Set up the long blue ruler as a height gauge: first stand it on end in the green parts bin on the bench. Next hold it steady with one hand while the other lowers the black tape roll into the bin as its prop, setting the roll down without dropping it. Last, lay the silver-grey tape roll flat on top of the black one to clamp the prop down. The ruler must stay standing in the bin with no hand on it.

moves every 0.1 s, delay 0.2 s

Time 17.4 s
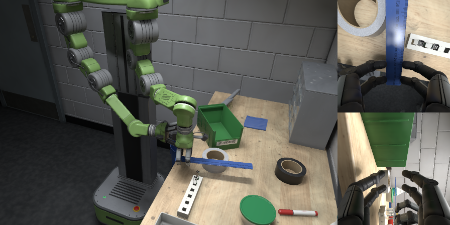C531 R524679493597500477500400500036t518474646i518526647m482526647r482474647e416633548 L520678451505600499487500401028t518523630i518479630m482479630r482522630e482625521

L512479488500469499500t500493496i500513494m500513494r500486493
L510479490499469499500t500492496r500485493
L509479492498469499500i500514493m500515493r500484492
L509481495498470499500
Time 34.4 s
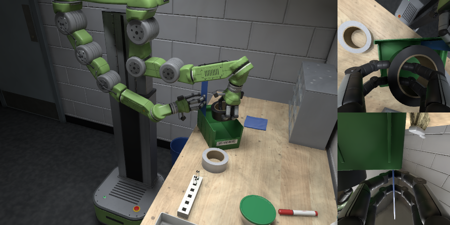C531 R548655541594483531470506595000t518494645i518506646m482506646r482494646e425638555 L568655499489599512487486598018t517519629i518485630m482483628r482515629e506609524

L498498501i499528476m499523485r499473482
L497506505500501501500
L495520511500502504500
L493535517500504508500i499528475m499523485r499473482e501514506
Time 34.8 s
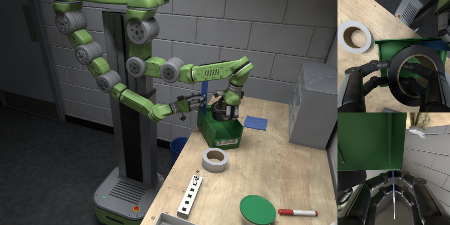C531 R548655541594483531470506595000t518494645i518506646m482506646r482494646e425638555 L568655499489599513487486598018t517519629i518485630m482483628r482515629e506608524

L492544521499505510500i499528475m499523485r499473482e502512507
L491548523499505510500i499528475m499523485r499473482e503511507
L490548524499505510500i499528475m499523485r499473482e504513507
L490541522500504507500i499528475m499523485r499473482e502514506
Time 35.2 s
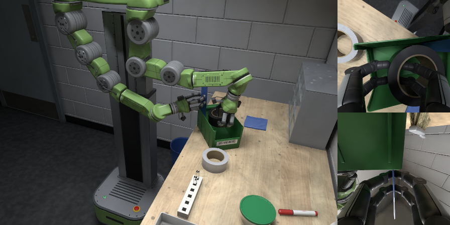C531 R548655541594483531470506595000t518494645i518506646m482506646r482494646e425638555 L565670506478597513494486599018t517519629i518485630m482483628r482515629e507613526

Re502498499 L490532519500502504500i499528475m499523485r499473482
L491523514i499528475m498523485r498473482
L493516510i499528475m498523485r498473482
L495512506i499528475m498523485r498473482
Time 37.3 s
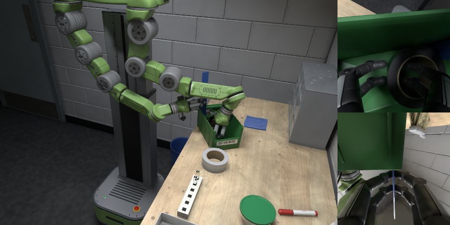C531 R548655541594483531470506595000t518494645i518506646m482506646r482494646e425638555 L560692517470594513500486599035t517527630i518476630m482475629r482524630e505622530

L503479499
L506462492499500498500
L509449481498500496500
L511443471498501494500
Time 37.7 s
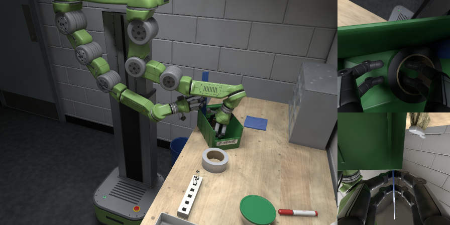C531 R548655541594483531470506595000t518494645i518506646m482506646r482494646e425638555 L561688517470595513500486599039t518528630i518472630m482472630r482528630e505620530

L511443466498503493500
L506454460499511495500
L497472453501522499500
L486489446503530501500
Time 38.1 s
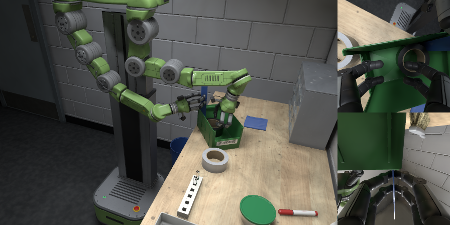C531 R548655541594483531470506595000t518494645i518506646m482506646r482494646e425638555 L565667507478597511501489599039t518528630i518472630m482472630r482528630e506610527

L477501441504532502500
L470509440504532502500
L467513441504532502500
L467517447504532502500
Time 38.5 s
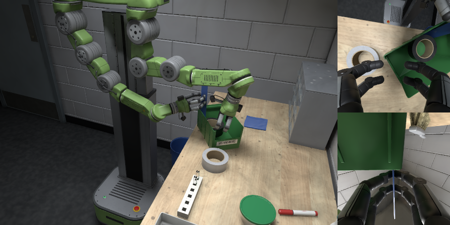C531 R548655541594483531470506595000t518494645i518506646m482506646r482494646e425638555 L561660486485596522537485592039t518528630i518472630m482472630r482528630e507604516

L470520454504531502500
L477523467503527502500
L485523482501521501500
L493518493500513501500
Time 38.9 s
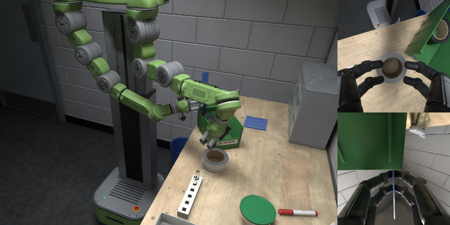C531 R548655541594483531470506595000t518494645i518506646m482506646r482494646e425638555 L548667464494594534573481565039t518528630i518472630m482472630r482528630e503606503

L497509500
hold
hold
hold
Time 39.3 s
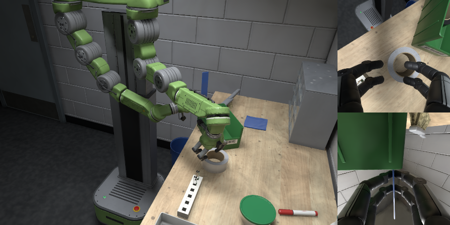C531 R548655541594483531470506595000t518494645i518506646m482506646r482494646e425638555 L545674458500593536586481548039t518528630i518472630m482472630r482528630e501609499

hold
hold
L500499501
hold
hold
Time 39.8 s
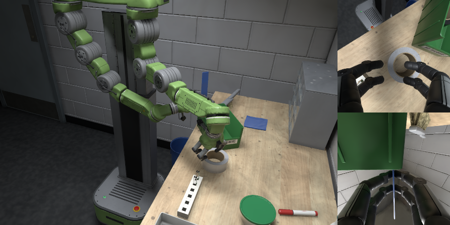C531 R548655541594483531470506595000t518494645i518506646m482506646r482494646e425638555 L545674458500593536585481549039t518528630i518472630m482472630r482528630e501609500

L500499502
hold
L500501502
L499512503
L499523504
L499529506
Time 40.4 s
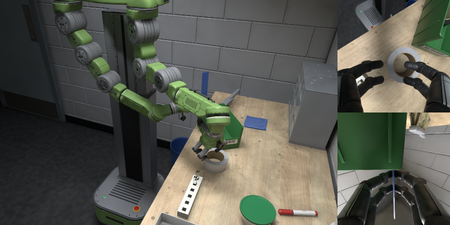C531 R548655541594483531470506595000t518494645i518506646m482506646r482494646e425638555 L545674459500593536585481549039t518528630i518472630m482472630r482528630e501610500

L500527506
L499523505
L499517504
L499512503
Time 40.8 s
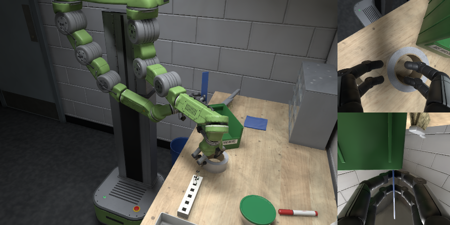C531 R548655541594483531470506595000t518494645i518506646m482506646r482494646e425638555 L545685460500593536585481549039t518528630i518472630m482472630r482528630e501616500

L499508503
L500504502
hold
hold
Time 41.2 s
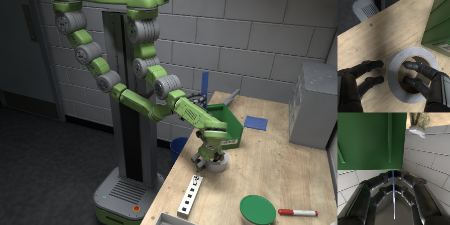C531 R548655541594483531470506595000t518494645i518506646m482506646r482494646e425638555 L545691461500593536585481549039t518528630i518472630m482472630r482528630e500619501

hold
Lt500496500i500503500m500502500r500498500
Lt500493500i500505500m500505500r500495500
Lt500494500
Lt500497500i500505500m500504500r500495500
Li500505500m500504500r500496500
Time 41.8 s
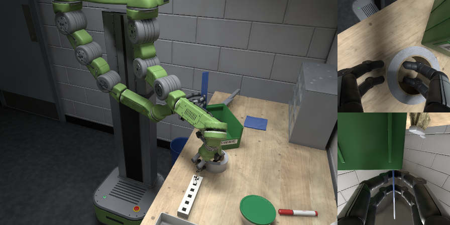C531 R548655541594483531470506595000t518494645i518506646m482506646r482494646e425638555 L545691461500593536585481549034t518524630i518474630m482474630r482526630e500619501

Lt500505500i500505500m500504500r500496500
Li500505500m500504500r500496500
Li500505500m500499500r500496500
L499499502i500505500r500496500
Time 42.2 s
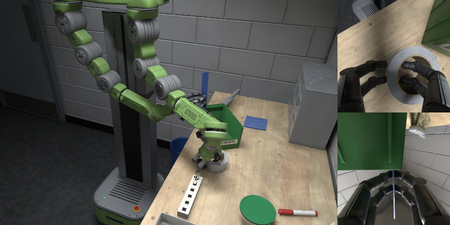C531 R548655541594483531470506595000t518494645i518506646m482506646r482494646e425638555 L545691461500593536585481549026t518522630i518480630m482479630r482521630e500619501

Li500505500r500496500
Li500502500r500496500
Li500499500r500498500
Lt500489497i500511494m500512495r500489495
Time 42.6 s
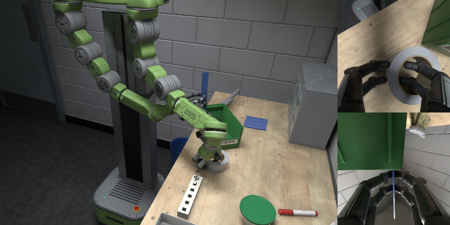C531 R548655541594483531470506595000t518494645i518506646m482506646r482494646e425638555 L545691461500593536585481549025t518526630i518485631m482478630r482517630e500620501

Lt500481492i500522485m500523487r500479486
Lt500477488i500529477m500529481r500472479
Lm500528481r500473479
L500497501i500530477
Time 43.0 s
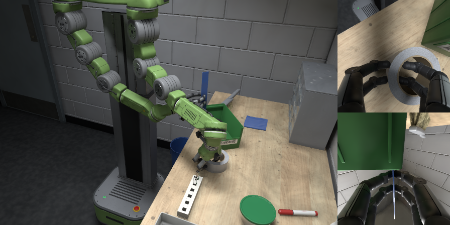C531 R548655541594483531470506595000t518494645i518506646m482506646r482494646e425638555 L545691461500593536585481549021t518523630i518486630m482481629r482514630e500620501

L500488501t502481489
L501475500499499499500
L507459498496491498500t502481488i500530476
L514447498493482496500
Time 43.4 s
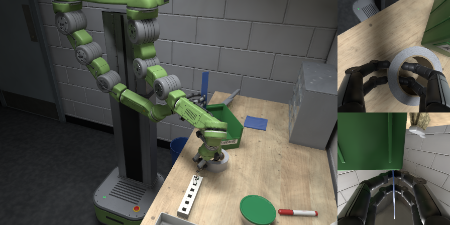C531 R548655541594483531470506595000t518494645i518506646m482506646r482494646e425638555 L545690461500593536585482549019t516521630i518485631m482481629r482514630e500619501

L523440499492477494500t501482487i500531474
L527441504492476494500
L529445514493474493500i500531475m500527482
L528452527494472493500
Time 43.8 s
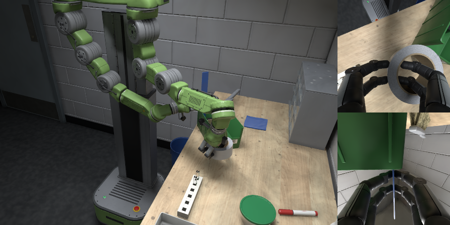C531 R548655541594483531470506595000t518494645i518506646m482506646r482494646e425638555 L550671460498596527573483566019t518520631i518484631m482482629r482515631e502612503

L524465543495471493500
Ri500457463 L520479555495471495500e499498531
L515493562495473496500e495506533
L512502560496475497500e493510531
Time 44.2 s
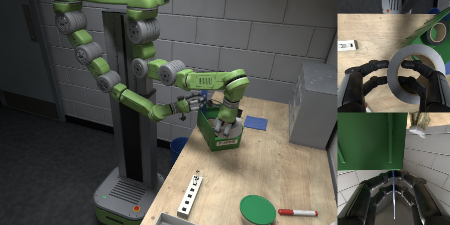C531 R548655541594483531470506595000t518494645i518506646m482506646r482494646e425638555 L561652469499599517541485590021t520521630i518484631m482482629r482515631e506605510

L507508550497480499500
L504509536498485500500
L501506520499492500500
hold
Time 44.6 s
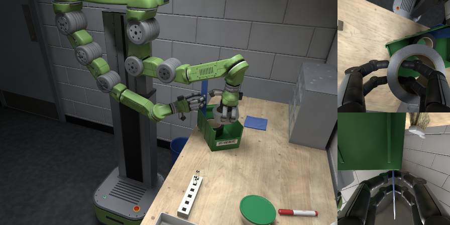C531 R548655541594483531470506595000t518494645i518505646m482506646r482494646e424638555 L567652492498600508507492599021t520521630i518484631m482482629r482515631e503609523

L499499501t499481489r500471477
hold
L499499501501500500500
Li500532473
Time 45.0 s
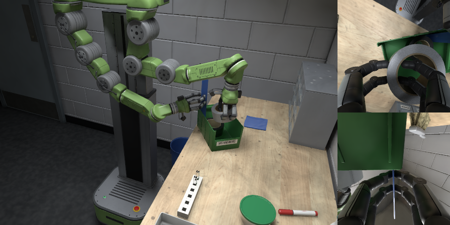C531 R548655541594483531470506595000t518494645i518506646m482506646r482494646e424638555 L567653496498600507500493600021t520521630i518484631m482482629r482515631e502611525

L498504506501500502500
L496513515500501507500
L493522524500502512500
L492528531500502515500t499481488m501526483r501471476
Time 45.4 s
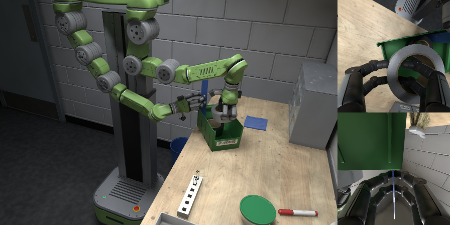C531 R548655541594483531470506595000t518494645i518505646m482506646r482494646e424638555 L567654497497600508500492600020t520521630i518484632m482482629r482515631e502611525

L491531533500502514500
L490531531499502513500
L490526524500502509500
L491520517
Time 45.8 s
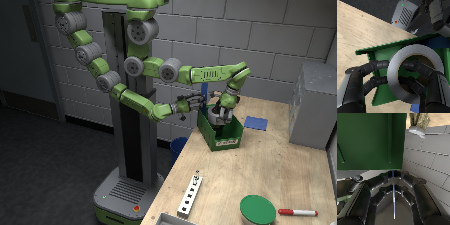C531 R548655541594483531470506595000t518494645i518506646m482506646r482494646e424638555 L564665508478597508504493600020t519521631i518485632m482482629r482515631e505611528

L492516511
L494512507
L496509505
L498506503
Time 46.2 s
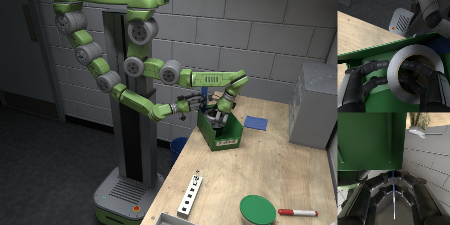C531 R548655541594483531470506595000t518494645i518505646m482506646r482494646e424638555 L561675516470595508507494600020t519521631i518485632m482482629r482515631e504615531

L499504502
hold
hold
Rt500524486i500465475m500466476r500534477 L499501500t499486492i501526480m501521488r501477483
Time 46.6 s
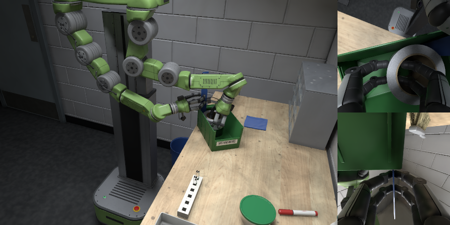C531 R548655541594483531470506595000t518494645i518505646m482506646r482494646e424638555 L560678517471595508507494600020t519520630i518484632m482482630r482515631e503617531

Rt500509496i500486493m500487494r500513494 L499501500499500500500t500495498i500511495m500508497r500491496
Rt500499500i500500501m500500501r500500501 Lt500501500i500500501m500500501r500500501
R499501500t500499500i500501500m500501500r500499500 Lt501502500i500498500m500499500r500501500
Rt500499499i500501499m500501499r500499499 Lt500503500i500497500m500497500r500502500
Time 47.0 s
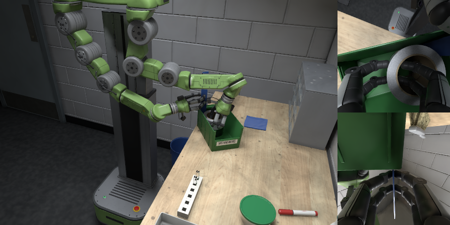C531 R548655541594483531470506595000t518493646i518506646m482506646r482493646e425638555 L560678517471595508506494600019t518520630i518485632m482482630r482515631e503617531

Rt500499499i500501499m500501499r500499499 Lt500503500i500497500m500497500r500502500
Rt500495499i500507499m500506499r500495499 Lt500505500i500493499m500494500r500507499
Rt500487501i500514500m500514500r500487500 Lt500506501i500490499m500494500r500513499
Rt500487501i500514500m500514500r500487500 Lt500503501i500492499r500510499
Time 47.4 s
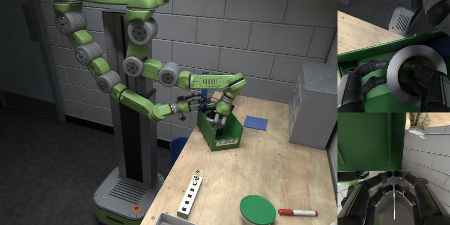C531 R548655541594483531470506595002t518490646i518509646m482509646r482490646e425638555 L560679517470595507506494600026t519524630i518481632m482479630r482518631e503618531

Rt500492501r500491501 Lr500505500
Rm500504500
Lm500499501
Rr500499500 L499497501
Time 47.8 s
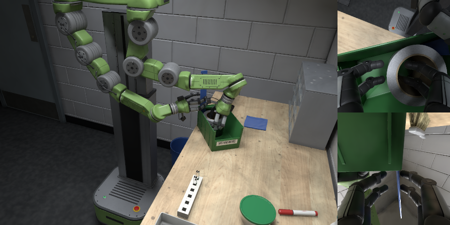C531 R548655541594483531470506595029t518477647i518522646m482522646r482478646e424638555 L560678517470595507507494600039t519528631i518473631m482474630r482528631e503617531

L501487500
R497499500 L503475497500500498500
R489499497 L510465485498500492500
R478500494 L515461472495500486500
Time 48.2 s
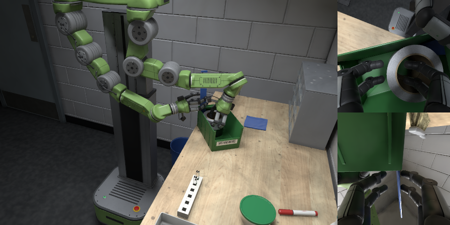C531 R548655541594483531470506595030t518477647i518523646m482523646r482477646e424638555 L561675517471595507506494600039t519527631i518473631m482473631r482528631e503616531

R464502489 L521463460493500483500
R453504485 L523469453492500484500
R447511482 L525474449492500487500e514503485
R447515483 L525478449492500488500e516500483
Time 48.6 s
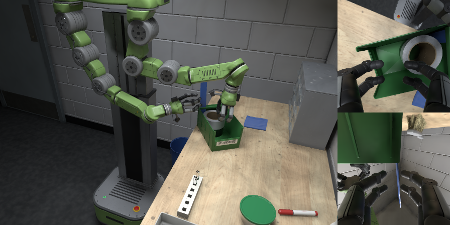C531 R537656538594484530470506595030t518477647i518523646m482523646r482477646e417642556 L568661505489599501506500600039t519527631i518473631m482473631r482528631e503614529

R455515485e476507504 L523482455492500490500e516502484
R465512489e484503502 L519485464493500492500
R480506494 L511490479
L503496493498500498500
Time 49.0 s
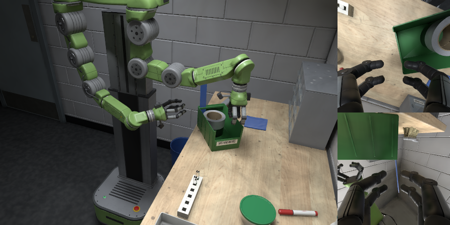C531 R518662531594484530470506595030t518477647i518523646m482523646r482477646e403648560 L578652484504599491507509599039t519527631i518472631m482473631r482528631e509614523

hold
hold
hold
R499499501
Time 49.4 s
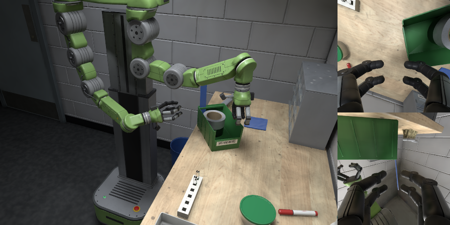C531 R514663530594483531470506595030t518477647i518523646m482523646r482477646e401648560 L580651481507599488507511599039t519527631i518472631m482473631r482528631e511614521

L499500500
hold
L499500501
hold
hold
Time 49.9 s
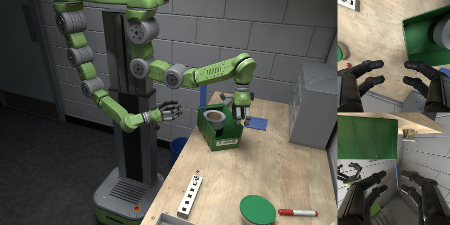C531 R514663530594483531470506595030t518477647i518523646m482523646r482477646e401648560 L580651481507599488507511599039t519527631i518472631m482473631r482528631e510615521

hold
hold
hold
hold
